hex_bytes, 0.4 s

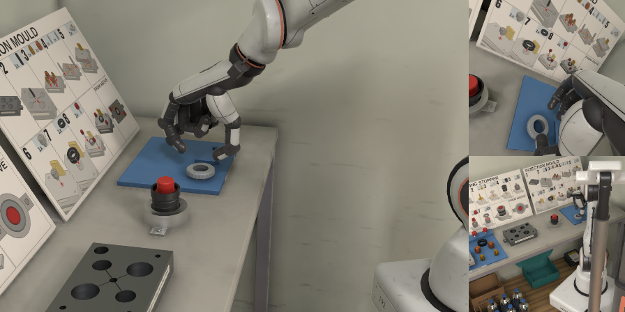R -55 489 1101, 0 100 0, -89 0 46, 34, tips 21 29 161, 22 105 163, 8 62 106, -14 57 93, -30 55 84. Camera 542, 1 41 91, 100 -2 0

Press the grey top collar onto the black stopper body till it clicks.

7E8802829800800800C07800800800800800800800800800800800800800800800
